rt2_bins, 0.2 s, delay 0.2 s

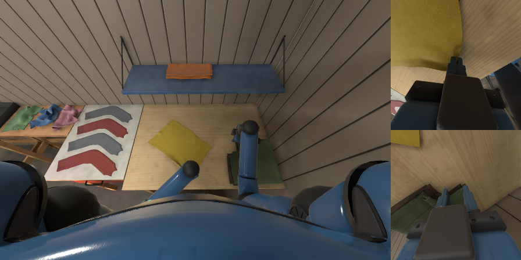R 490 -246 127, 30 1 -95, 90 -33 28, 35. L 307 33 37, 21 7 -98, -84 -50 -22, 4. Base. Head 0 58. Camera 99 0 839, 53 0 -85, 0 -100 0

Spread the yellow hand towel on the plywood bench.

0 128 128 128 128 128 128 159 128 128 128 128 128 128 250 128 128 128 128 128
